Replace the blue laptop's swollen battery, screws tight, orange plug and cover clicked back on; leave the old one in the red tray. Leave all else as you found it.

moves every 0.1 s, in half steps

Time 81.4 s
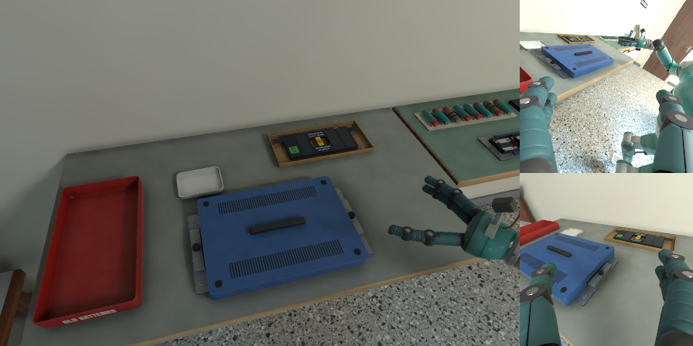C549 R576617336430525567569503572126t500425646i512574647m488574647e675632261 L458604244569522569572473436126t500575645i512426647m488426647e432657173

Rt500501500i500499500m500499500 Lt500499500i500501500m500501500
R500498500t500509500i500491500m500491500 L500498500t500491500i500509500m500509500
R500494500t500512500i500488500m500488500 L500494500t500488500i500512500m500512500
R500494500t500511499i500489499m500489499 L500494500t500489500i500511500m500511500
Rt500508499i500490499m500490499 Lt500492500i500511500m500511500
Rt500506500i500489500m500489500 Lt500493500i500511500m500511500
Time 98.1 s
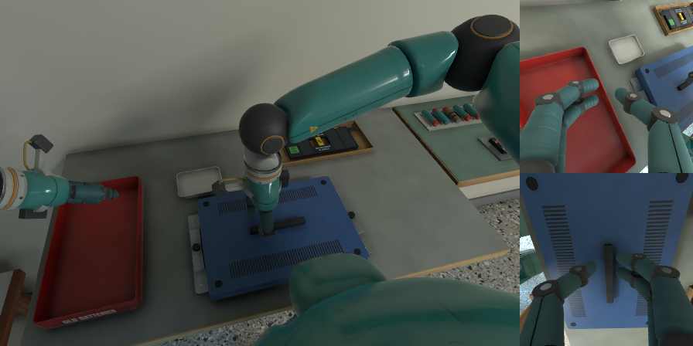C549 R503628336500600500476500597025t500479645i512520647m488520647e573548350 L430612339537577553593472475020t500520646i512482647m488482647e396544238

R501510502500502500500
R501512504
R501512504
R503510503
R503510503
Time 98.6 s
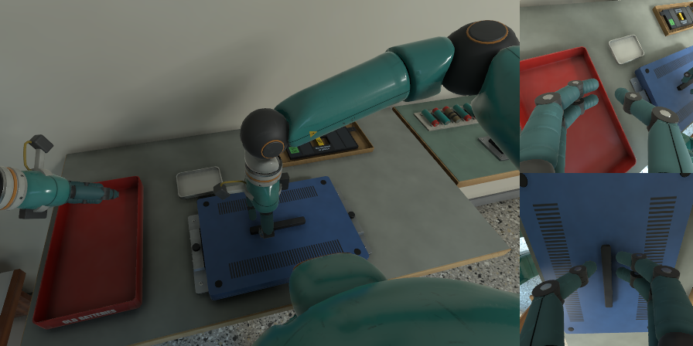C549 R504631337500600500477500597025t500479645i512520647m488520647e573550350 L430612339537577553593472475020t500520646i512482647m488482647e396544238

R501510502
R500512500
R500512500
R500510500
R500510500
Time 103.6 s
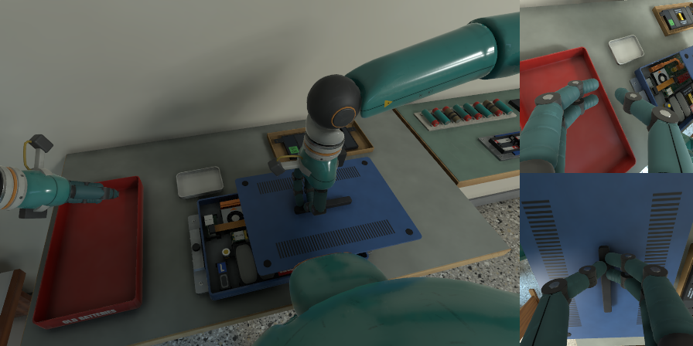C549 R529620341499600500477500597000t500492643i512507645m488507645e598542350 L430612339537577553593472475020t500520646i512482647m488482647e396544238

R603502517e604496478
R602500519e602494470
R603498517
R601500517
R600498519502500500500
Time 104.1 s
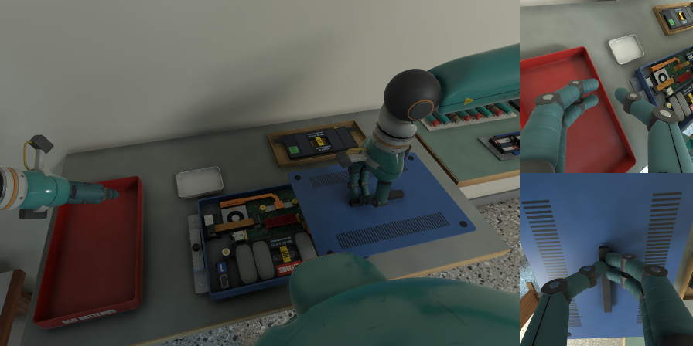C549 R557620346499600500477500597000t500492643i512507645m488507645e626541341 L430612339537577553593472475020t500520646i512482647m488482647e396544238

R601500517
R603500517
R600498519500498498500e573490431
R599500518e565488430
R593502517
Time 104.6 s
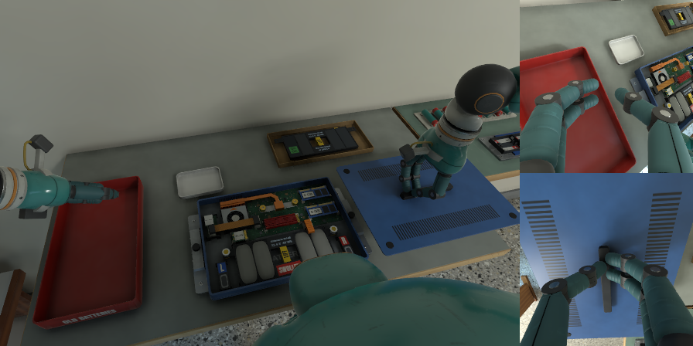C549 R585620350498600500476499597000t500492643i512507645m488507645e649540322 L430612339537577553593472475020t500520646i512482647m488482647e396544238

R571518512
R545534509
R521548505
R506552501
R498554500
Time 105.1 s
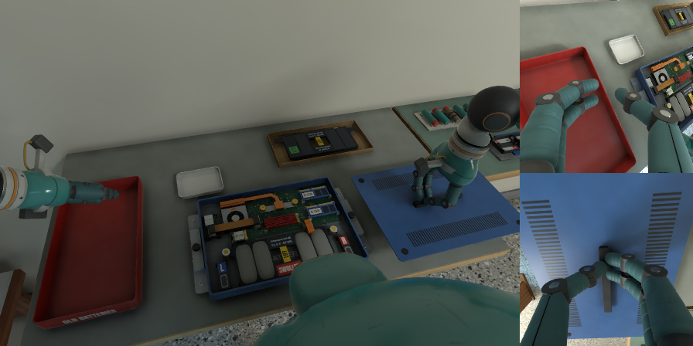C549 R594632352499600500476500597000t500492643i512507645m488507645e654543317 L430612339537577552593472475020t500520646i512482647m488482647e396544238

R498552500
R500542500
R500530500
R498520500
R498514500
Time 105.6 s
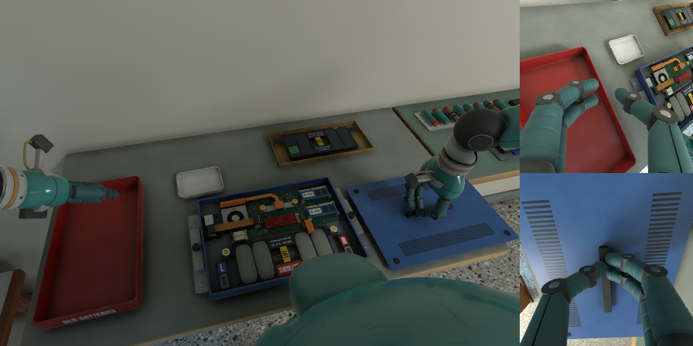C549 R594641352499600500476500597000t500492643i512507645m488507645e652547320 L430612339537577553593472475020t500520646i512482647m488482647e396544238

hold
R500502500
hold
hold
R500498500500500502500t500528481i500476486m500478487 L527502500495498503500
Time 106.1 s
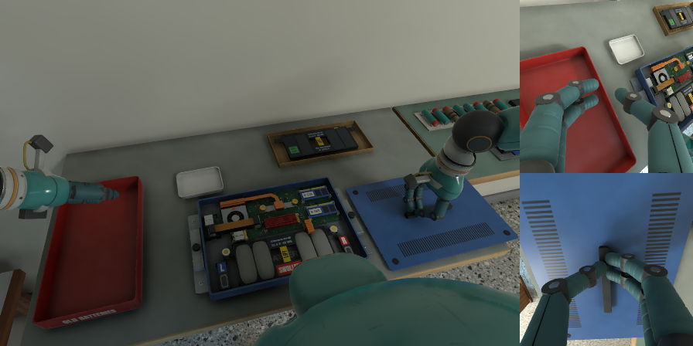C549 R594642352500600500476500597000t500492643i512507645m488507645e652548321 L430612339537577552593472476020t500520646i512482647m488482647e396544238

R500494500t500514492i500490494m500491495 L555504501491494504500
R502486500t500494501i500507501m500507501 L582506502486492505500
R502476500t500487503i500514502m500514502 L597508501482490508500
R500452502500504502500t500484503i500516502m500516502 L602510503481488510500
R499434506499510504500t500490502i500510501m500509501 L602510505482488508500
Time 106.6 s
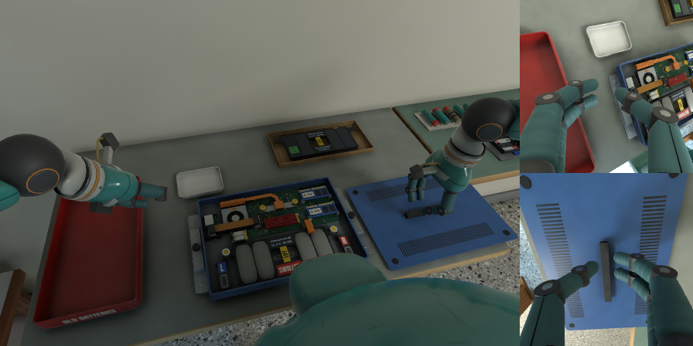C549 R593633352498600500478499598023t500479645i512519646m488520646e654545318 L454615339527586543596476488020t500520646i512482647m488482647e395549251

R497446514499518512500i500503500 L600508504482488508500e519522608
R495466521498526518500t500500501 L602508503482488508500e532518619
R494480525497530520500t500501500 L604510503480488507500
R494484525497530520500 L602510505480488507500
R496484524497530520500 L600510504482488508500
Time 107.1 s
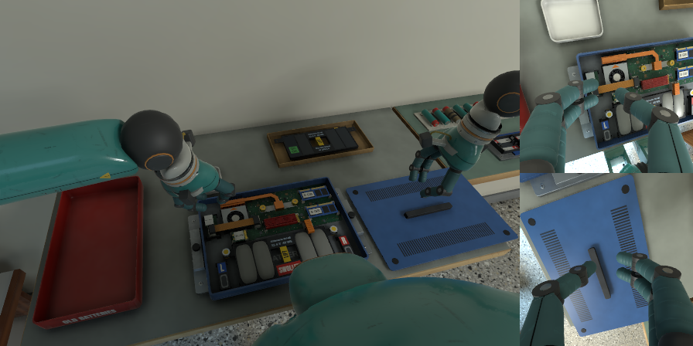C549 R592625358481598501503500600025t500479646i512521646m488521646e656543313 L482617340516594529598483502021t500520646i512482647m488482647e405555283

R494484523497530520500 L600510502482488508500
R494486523497530520500 L602510503481488510500e593504606
R494486523497530520500 L602512503481488510500e602500595
R494486523497530520500 L602512503482488508500e607502582
R495486521497530520500 L602512503482490508500
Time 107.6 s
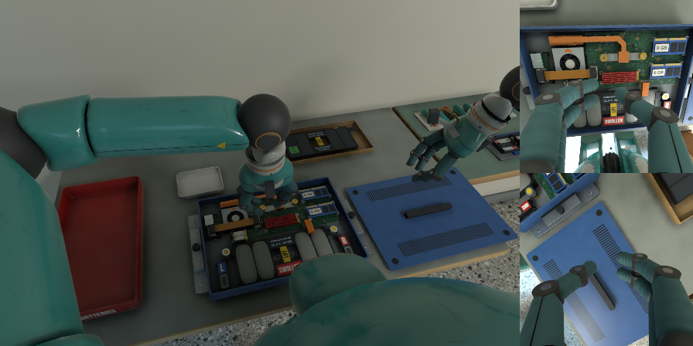C549 R590621364464593506531505595025t500479645i512521646m488521646e658542309 L509621340506599512598492516021t500520646i512482647m488482647e431557311

R495484521498530518500 L600512504482490508500
R492484523497528520500 L596518503484490506500
R492486523497528520500 L572528501488492505500
R494486523497530520500 L545538501493494502500
R493484521497530520500 L522544501496498501500
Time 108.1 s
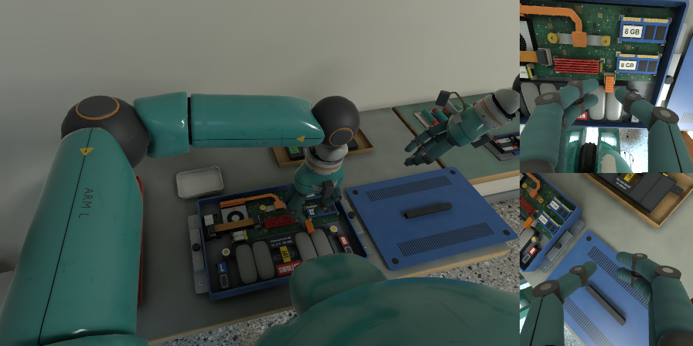C549 R588617371451586516555516582025t500479645i512521646m488521646e660542307 L529628340500600500597500523021t500520646i512482647m488482647e456561321

R491486520498530518500 L508542500
R493486521500530518500 L502526500
R493486521500528518500
R494488517498524516500 L500500500
R497494512497516512500
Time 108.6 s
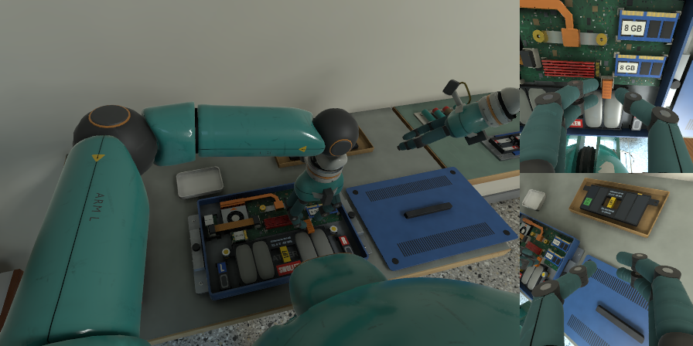C549 R585613377444577528570527566025t500479645i512521646m488521646e661542304 L529633340500600500597500523021t500520646i512482647m488482647e457565322

R499496506499508506500
hold
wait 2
L500502500
L500506498
L499510498
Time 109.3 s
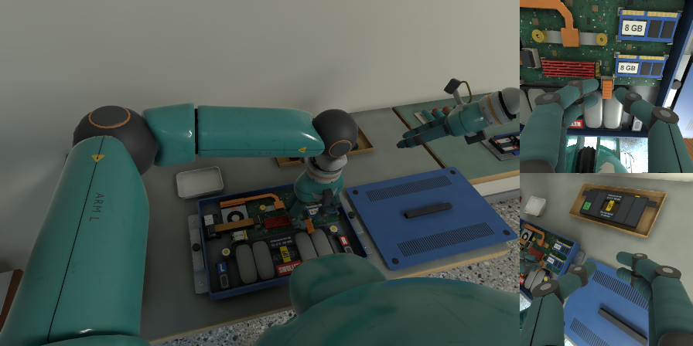C549 R585613377443577529571528564025t500479645i512521646m488521646e661542304 L529633340500600500597500523021t500520646i512482647m488482647e457565322

L499512498
L499512498
L501512496
L500512498
L500510498
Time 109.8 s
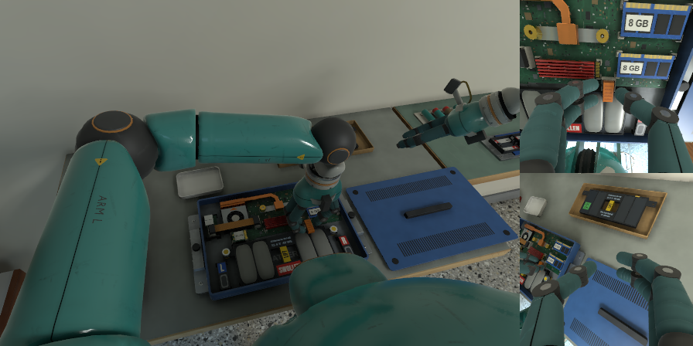C549 R585613377443577529571528565025t500479645i512521646m488521646e661542304 L529636339500600500597500523020t500520646i512483646m488482647e457567322

L500512500
L500498500i500497501
hold
Li500496502
hold
hold
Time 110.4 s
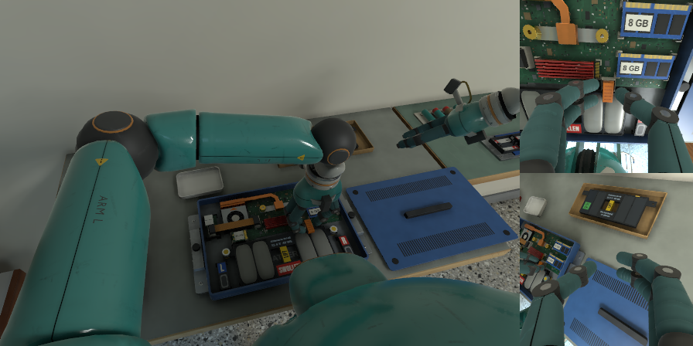C549 R585613377443577529571528565025t500479645i512521646m488521646e661542304 L529636339500600500597500523020t500520646i512483647m488482646e457567322

Li500497501
Lt500494500i500504500m500505500
L500504500i500505500
Lt500494500i500505500
Lt500500499i500505500m500505500
Li500505500m500505500
